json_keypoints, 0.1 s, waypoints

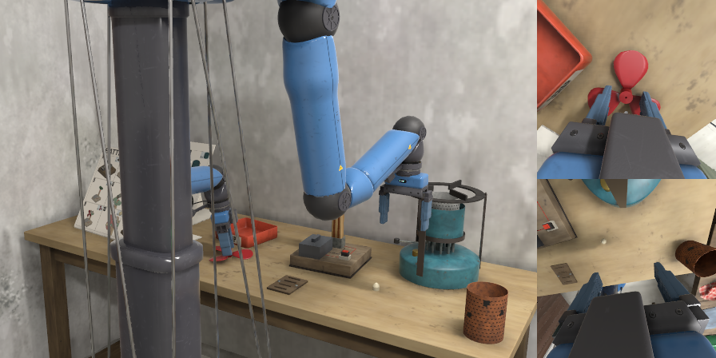R 444 -293 210, 0 0 -100, 0 -100 0, 94. L 459 256 26, 9 -15 -98, -87 -50 -1, 52. Base. Camera -949 -783 666, 82 52 -24, 54 -84 0
{"right": {"points": [443.7, -293.1, 329.9, 444.0, -236.2, 209.9, 444.0, -350.2, 209.9]}, "left": {"points": [447.8, 273.7, 144.5, 427.8, 237.6, 26.2, 490.5, 273.8, 26.7]}, "base": [0.0, 0.0, 0.000]}

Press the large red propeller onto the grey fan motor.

{"right": {"points": [443.8, -292.9, 329.8, 444.1, -236.0, 209.8, 444.1, -350.0, 209.9]}, "left": {"points": [447.9, 273.1, 145.2, 444.8, 246.8, 27.0, 473.7, 263.5, 27.2]}, "base": [-0.1, -0.1, 0.000]}
